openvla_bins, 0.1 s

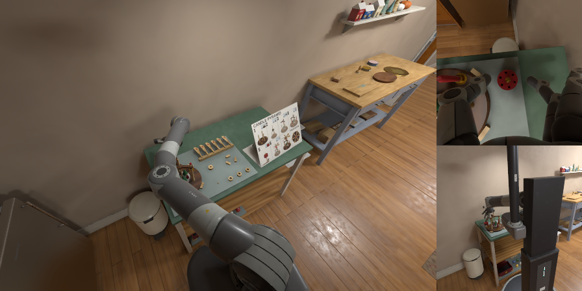R -337 75 1099, -49 67 55, -34 -73 59, 75, tips 0 -50 176, 30 122 160, 0 48 178, -30 124 157. Base. Camera 954, 0 -68 -73

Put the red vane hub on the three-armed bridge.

128 129 129 128 128 128 127 128 128 128 128 128 128 128 128 128 128 128 128 128 128 128
